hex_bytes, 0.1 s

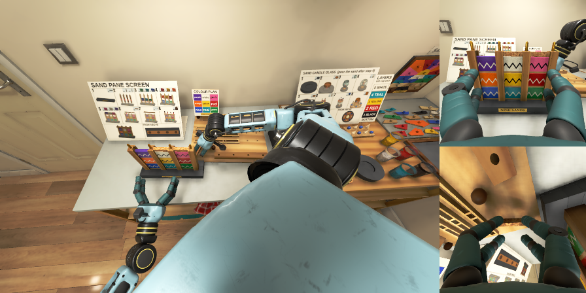R -92 604 407, -36 92 16, -40 0 -92, 28, tips 18 -22 131, 19 21 131, -19 22 131, -19 -22 131. L -224 509 197, 1 -9 100, 100 0 -1, 110, tips 19 63 131, 19 -63 131, -19 -63 131, -19 63 131. Base. Head -49 55. Camera 659, 0 82 57, 100 0 0

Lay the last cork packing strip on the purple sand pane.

7F27FC8057A082A73CC0180080080080080080080080080080080080080080080080080080004D800800800800800800800800800800800800800800800800800
